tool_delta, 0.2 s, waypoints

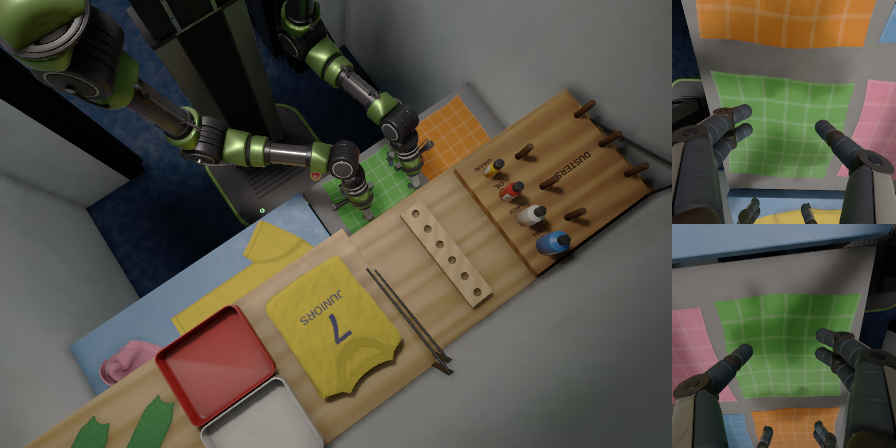R 57 1293 306, 0 100 0, -57 0 82, 69, tips 0 -44 145, 12 42 146, -12 42 146. L 193 1294 401, 0 100 0, 52 0 -85, 69, tips 0 44 146, 12 -43 146, -12 -43 146. Base. Camera 1376, 0 98 19, 100 0 0

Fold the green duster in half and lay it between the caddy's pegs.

R500501515500500500501t500500500i500500500m500500500 L498501515500500500501t500500500i500499500m500500500 B500500500
